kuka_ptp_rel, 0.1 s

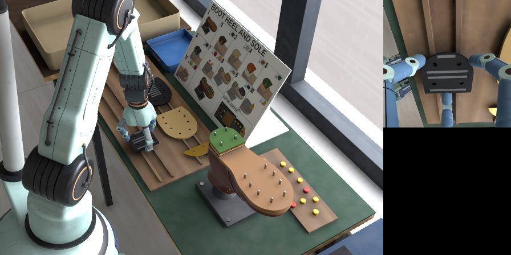R joints -38 23 130 -17 20 86, 265 231 832, 1 1 -100, 84 -54 0, 72, tips 0 -44 147, 38 22 146, -39 22 146. Torso joints 249. Base. Camera -129 -738 1947, 35 60 -72, 86 -50 1

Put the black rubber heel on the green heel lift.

PTP_REL {A1 0.08, A2 -3.40, A3 -0.12, A4 1.94, A5 3.41, A6 -2.20}
GRIP(57.8)
